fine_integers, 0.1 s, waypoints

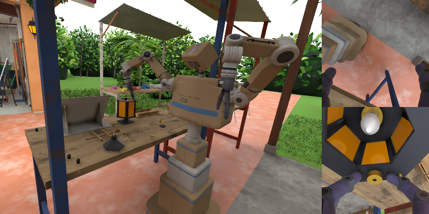R 124 -599 237, -27 23 -94, -65 -76 0, 41, tips 0 -32 146, 0 26 146. L 314 284 360, 0 0 -100, 82 57 0, 126, tips 0 75 146, 0 -74 147. Base. Camera 978 525 515, -72 -65 -24, -68 72 9
12356,-59937,23744,-27893,10287,5094,4096,0,-3153,14612,0,2604,14627,31368,28372,35980,14510,27853,6,12610,0,7497,14619,0,-7403,14656,0,0,0

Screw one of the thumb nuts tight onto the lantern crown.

12110,-59715,23798,-29105,10762,1764,2383,0,-2149,14411,0,1462,14328,31407,28368,35955,14590,27891,30,12610,0,7602,14573,0,-7402,14657,-23,-13,-12
